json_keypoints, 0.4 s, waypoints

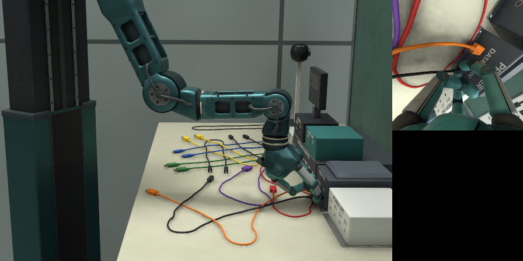R 543 171 23, 54 33 -77, 66 40 63, 19, tips 0 28 104, 11 6 150, -11 6 150. Base. Camera 954 -1043 480, -50 83 -23, 86 52 1
{"arm": {"points": [477.6, 131.9, 115.9, 529.7, 163.2, 10.5, 555.8, 179.1, 35.6], "thumb": [0.0, 28.5, 103.8], "index": [11.0, 6.4, 149.9], "middle": [-11.2, 6.4, 150.2]}, "base": [0.0, 0.0, 0.000]}

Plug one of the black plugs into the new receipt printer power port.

{"arm": {"points": [482.6, 134.3, 116.1, 540.7, 169.2, 16.3, 556.7, 179.0, 32.1], "thumb": [0.0, 29.4, 104.7], "index": [-3.6, -1.4, 141.3], "middle": [2.6, -1.8, 142.8]}, "base": [0.1, 0.0, 0.000]}
